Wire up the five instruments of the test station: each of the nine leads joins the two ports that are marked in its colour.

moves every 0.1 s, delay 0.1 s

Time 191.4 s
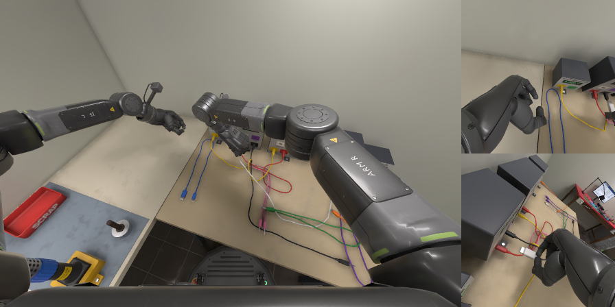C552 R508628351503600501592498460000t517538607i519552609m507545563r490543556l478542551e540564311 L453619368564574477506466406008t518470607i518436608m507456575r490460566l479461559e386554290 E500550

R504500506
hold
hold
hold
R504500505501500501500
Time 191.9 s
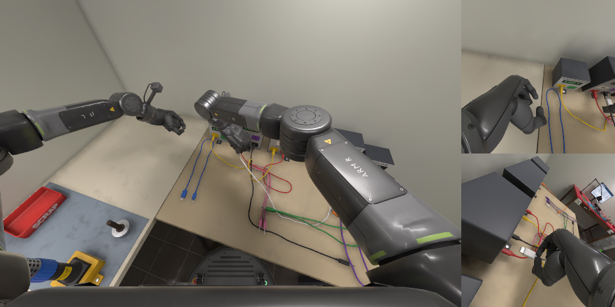C552 R509628353503600501592498460000t517538607i519552609m507545563r490543556l478542551e539564311 L453618368564574477506466406008t518470607i518436608m507456575r490460566l479461559e386554290 E500550

R506502511503499502500
R507503512503499503500
R506502510503499502500
R504500506
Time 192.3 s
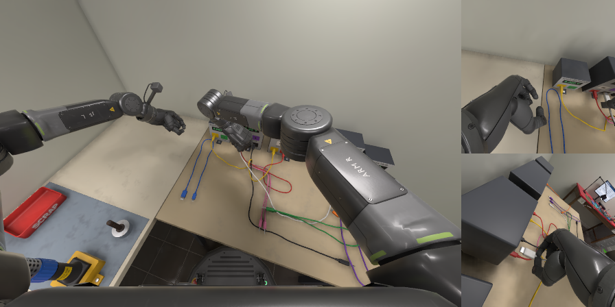C552 R510630357500600504592501461000t517538607i519552609m507545563r490543556l478542551e539564311 L453618368564574477506466406008t518470607i518436608m507456575r490460566l479461559e386554290 E500550

hold
hold
hold
hold
R502499501
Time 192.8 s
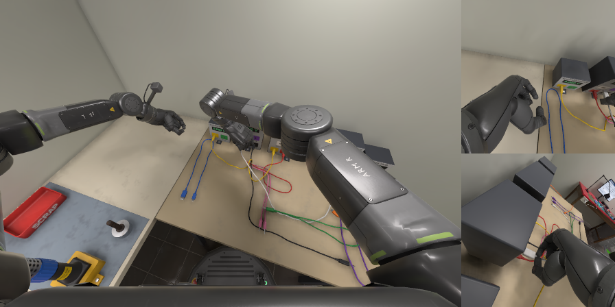C552 R511630359500600505592502461000t517538607i519552609m507545563r490543556l478542551e539564311 L453618368564574477506466406008t518470607i518436608m507456575r490460566l479461559e386554290 E500550

R503499504500501500500
R503500505
R503500503500501500500
R502499502
